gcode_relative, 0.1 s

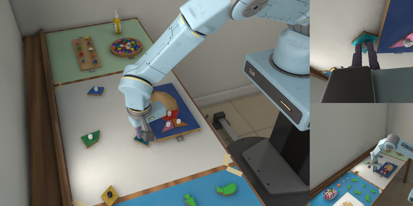R 616 47 25, -1 0 -100, -98 -17 1, 12. Base. Camera 774 637 690, -24 -71 -67, -94 33 -1

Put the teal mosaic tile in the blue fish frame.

G91 G1 X-0.2 Y0.4 Z4.0 A0.0 B0.0 C0.0 S9.8
